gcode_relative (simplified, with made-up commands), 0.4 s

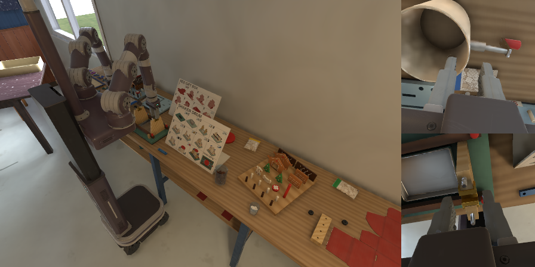R 360 -26 175, 0 0 -100, 1 -100 0, 36. L 355 471 162, 0 -1 -100, 1 100 -1, 30. Base. Camera -279 -1008 993, 56 50 -65, 67 -75 0

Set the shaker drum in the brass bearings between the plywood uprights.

T2 G91 G1 X-2.5 Y-1.1 Z-8.9
